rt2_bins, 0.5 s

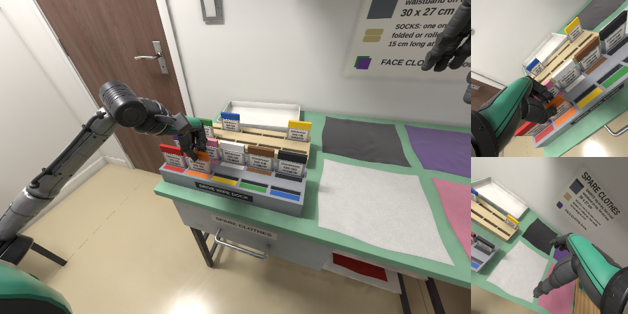R 511 -145 1130, 0 0 -100, 100 0 0, 96, tips 15 -12 123, 21 106 124, 4 106 125, -13 107 122, -28 104 102. L 493 276 917, 4 -1 -100, -99 16 -5, 5, tips 15 -36 125, 22 -57 126, 4 -55 125, -12 -53 122, -27 -52 109. Base. Head 20 30. Camera 176 31 1231, 69 30 -66, 33 -94 -7

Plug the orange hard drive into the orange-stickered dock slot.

0 128 128 128 128 128 128 0 128 128 128 128 128 128 128 128 128 128 128 128 128 128 128 128 128 128 128 128 128 202 128 138 129 128 119 128 128 119 128 128 119 128 128 119 128 128 128 128 128 128
